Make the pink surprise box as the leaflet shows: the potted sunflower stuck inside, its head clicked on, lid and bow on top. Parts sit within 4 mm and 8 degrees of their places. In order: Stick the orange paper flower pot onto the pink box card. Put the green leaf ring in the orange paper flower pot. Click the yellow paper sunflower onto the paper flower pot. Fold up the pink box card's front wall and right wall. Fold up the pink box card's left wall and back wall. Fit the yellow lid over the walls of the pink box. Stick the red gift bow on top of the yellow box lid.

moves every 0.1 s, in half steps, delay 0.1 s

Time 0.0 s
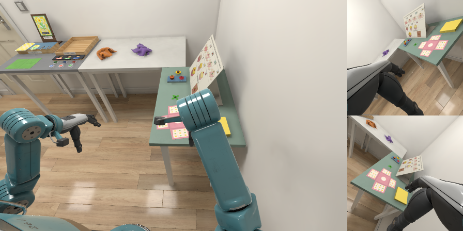C549 R512607325500600500523500597096t515488623i521606624m504606625e528602248 L413624331500600500477500403096t515512623i521394624m504394625e368630281

hold
B501501498
B503504493
B505509485
B508514478
B511518471
B514521464
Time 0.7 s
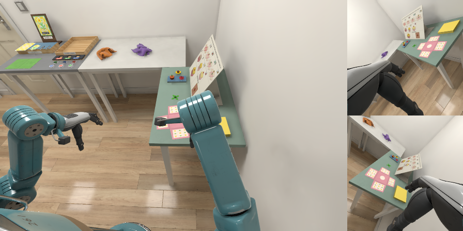C549 R513607324500600500527500596096t515488623i521606624m504606625e526602246 L414624334500600500473500404096t515512623i521394624m504394625e367630285

B516525458
B519529452
B521532446
B523535440
B525537436
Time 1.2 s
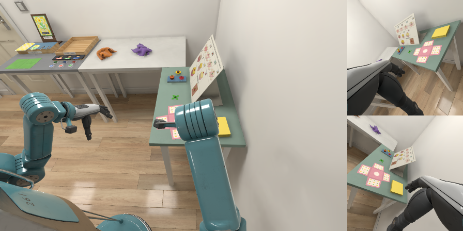C549 R517607317500600500546500589096t515488623i521606624m504606625e513602236 L422624346500600500454500411096t515512623i521394624m504394625e366630310

B528540432
B529542428
B530544425
B531545423
B532546421
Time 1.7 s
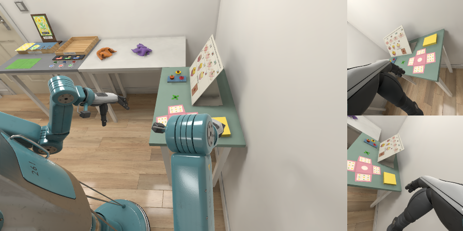C549 R519607307500600500566500575096t515488623i521606624m504606625e497602231 L434624359500600500434500425096t515512623i521394624m504394625e371630335

B533546419
B533547419
B533547419
B532546420
B532545421
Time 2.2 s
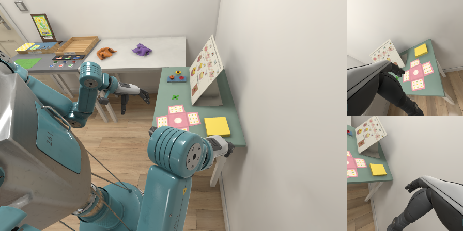C549 R519607294500600500586500551096t515488623i521606624m504606625e474602228 L454624370500600500414500449096t515512623i521394624m504394625e387629367

B531545424
B530543426
B528541429
B526539433
B524536438
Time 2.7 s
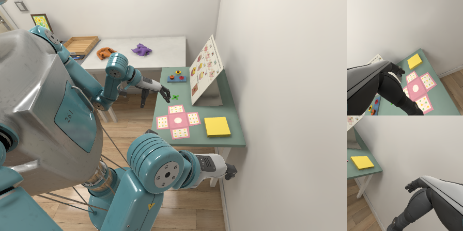C549 R515607283500600500597500523096t515488623i521606624m504606625e453602233 L475624374500600500403500477096t515512623i521394624m504394625e410629391

B523533443
B520531449
B518527454
B515523460
B512520467
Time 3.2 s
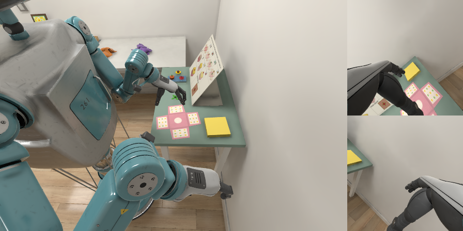C549 R510607276500600500600500502096t515488623i521606624m504606625e439602240 L491624373500600500400500498096t515512623i521394624m504394625e431630404

B510516474
B507512481
B504507488
hold
hold
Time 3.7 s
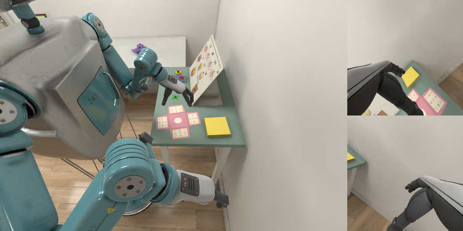C549 R507607273500600500600500493096t515488623i521606624m504606625e433602244 L498624372500600500400500507096t515512623i521394624m504394625e440630408

hold
hold
hold
hold
Li498500500m500512501
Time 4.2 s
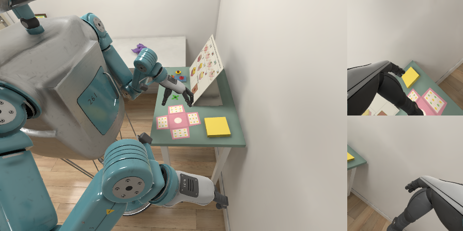C549 R507607273500600500600500493096t515488623i521606624m504606625e433602244 L497624371500600500400500507096t515512623i521394624m504394625e440630408

Li496500500m500543488
Li495500500m501558464
Lm502544455
Li498500500m502520465
Lm501505485
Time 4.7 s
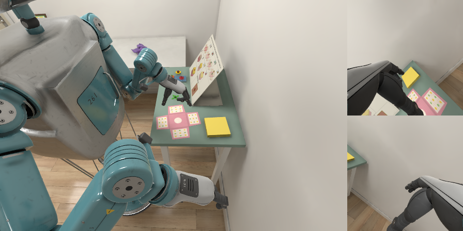C549 R507607273500600500600500493096t515488623i521606624m504606625e433602244 L497624371500600500400500507074t515512623i516395624m505451594e440630408

Lm500502493
Lm500501495
R494506500504502498500t500505501i500495501m500495500 L500504510500498500500t500495501i500505501
R484518502514508494500 L498510532500496500500t500490501i500511501e496506536
R470532502526514488500i500495501m500495500 L494518558500492500500t500488501i500511501e490510560
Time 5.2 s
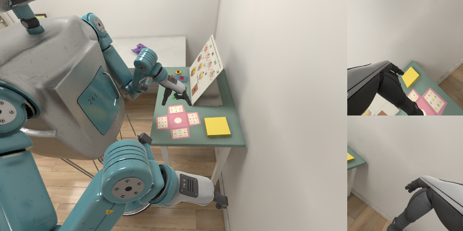C549 R507608273501600501600499492096t515489623i521604625m504605625e432603244 L497624372500600500400500507070t515511623i516396624m506457575e440630408

R456544504536520484500t500505500i500496500m500495500 L493526586500488500500t500489499i499512495e479512584
R446556506544526480500t500504501i500498500m500499500 L491532604500488500500t500489494i500513488e471508610
R440562506548530478500t500514502i500492501m500496500 L491534616500486500500t500488486i501514483e455504614
R436568506550530478500t500502500i500499500m500499500e351574593 L491536622500484500500t500489484i500506491e439496608
R434572506552530478500t500510501i500493501m500496500 L489538622500484500500t500496491i500503494e427490598
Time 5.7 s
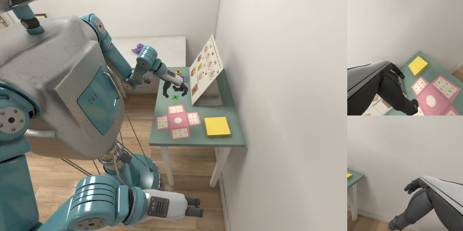C549 R496620275520592533595490470084t515498625i521597626m504599625e404618250 L495631396500600500400500497038t516491619i516419614m506457574e433632432

R434572506552530478500t500494499i500503499m500499500 L489538622500484500500t499498497i499499500
R434572508550530478500t500495499 L491538622502484500500t499496500i500504499m500500499
R438570508548530480500i500504499e387484605 L491536622502484500500t500499498i500501498m500499500
R446562508544526482500e404462557 L491538622502484500500t500498500i500503499
R456550506536522484500e426454510 L491538622500484500500t501491498i501508497m500500498
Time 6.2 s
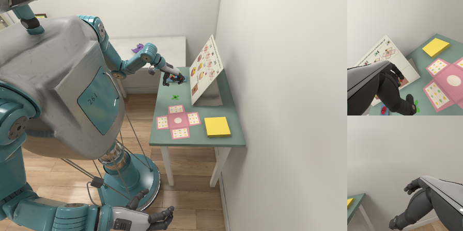C549 R480637278550561561581493441084t515498625i521597625m504596625e367625281 L492641429500600500402500482029t515484609i516424609m506457574e411628454

R468538504526516488500e450460490 L491538622500484500500t501499499i500499500m500500501
R482524502516510492500e474476490 L491538622502484500500t501501498m500500501
Re490492496 L491538622502484500500m500500501
R498502502 L491538622502484500500
R500498500500500500500 L491536622502484500500
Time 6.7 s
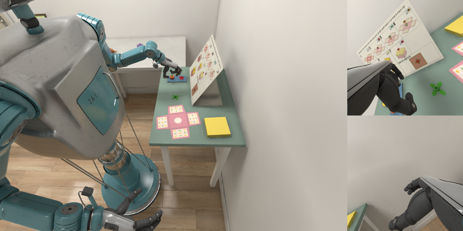C549 R473645279563542565572500430085t515497624i521597625m504597625e355617281 L489653465500600499406499467028t516483607i516423608m506456574e395620463

L491536616502484500500
L491532602500486500500
L493526584500488498500
L494518562502492498500
L496512536502494500500
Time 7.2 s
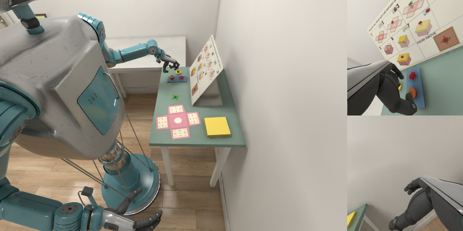C549 R472645279563542565572500430085t515497624i521597625m504597625e355617281 L487660491500600499410500456028t516483607i516423608m506456574e394617466

L498504514
hold
L500500500
hold
L502510500
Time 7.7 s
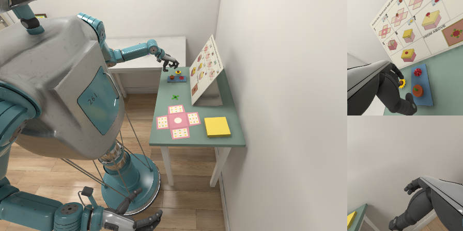C549 R473645279563542565572500430085t515497624i521597625m504597625e355617281 L486662496500600500412500453028t516483607i516423608m506456574e395617467

L504528500
L504542500
L502546500
L502544500
L502542500
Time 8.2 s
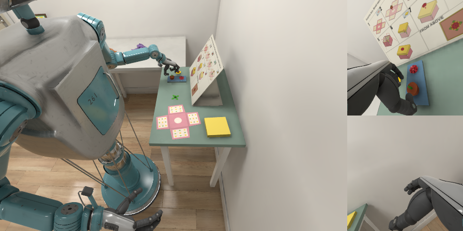C549 R473645279563542565572500430085t515497624i521597625m504597625e355617282 L487671496500600500412500453028t516483607i516423608m506456574e396619465

L500540500
L500532500
L500522498
hold
L500502500
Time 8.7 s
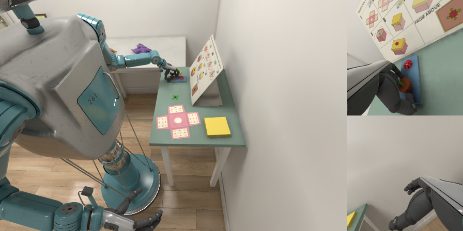C549 R473645279563542565572500430085t515497624i521597625m504597625e355617282 L487679496500600500411500453028t516483607i516423608m506456574e398621462

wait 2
Lt500495500i500505500
L498500502
Li501505500
Lt501497500i501505500
Li501505500
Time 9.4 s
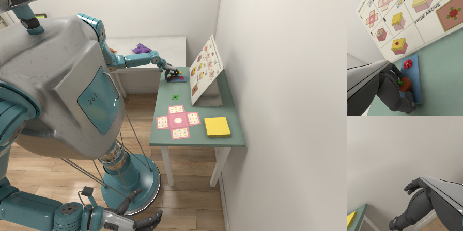C549 R473645279563542565572500430085t515497624i521597625m504597625e355617281 L487679496500600500412500453021t516478607i517428608m506456574e397621462

Lt500502500i500505500
Lt499504500i500505500
Lt500499499i500501499
Lt500496499i500503498m500500498
Lt501494499i501503498m500500497
Li501504498m500500497
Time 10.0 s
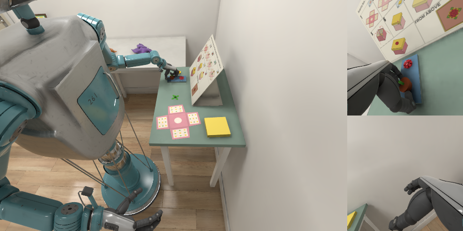C549 R473645279563542565572500430085t515497624i521597625m504597625e355617282 L487679496500600500412500453018t516477606i517433607m506456573e397621462

Lt501496499i501505498m500500497
Lt500496499m500500497
Lm500500497
Li501505499m500500497
hold
